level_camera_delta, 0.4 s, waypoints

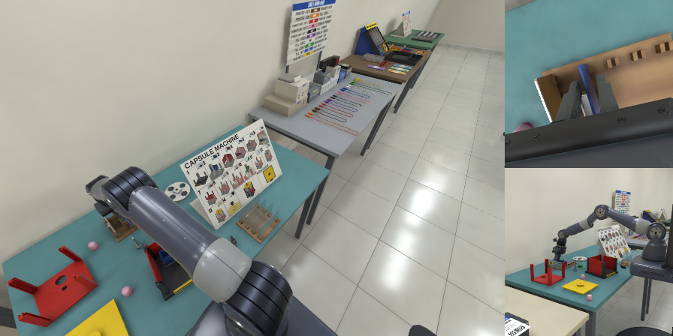R -575 757 508, -22 95 21, 67 0 74, 24. Base. Camera 1560, 0 70 72, 100 0 0

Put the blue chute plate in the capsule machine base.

R500500500500500500476 B500500500
